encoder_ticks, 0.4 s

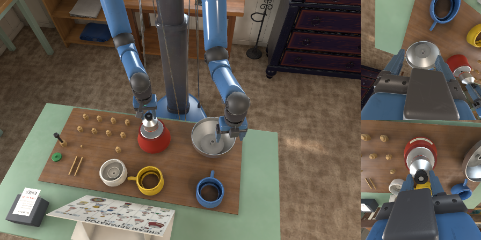R joints -30 12 94 0 -106 -163, 449 -1 230, 0 0 -100, -23 97 0, 44. L joints 18 23 89 0 -112 -3, 541 360 290, 0 0 -100, 24 -97 0, 83. Torso joints 844. Base. Camera 1066 293 1197, -53 -13 -84, -18 98 -4
1705,2184,3120,2048,841,192,44,2247,2308,3064,2050,773,2009,83,844,0,0,2048

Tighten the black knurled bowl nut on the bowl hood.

1706,2183,3121,2048,841,189,0,2247,2308,3064,2050,773,2009,83,844,0,0,2048
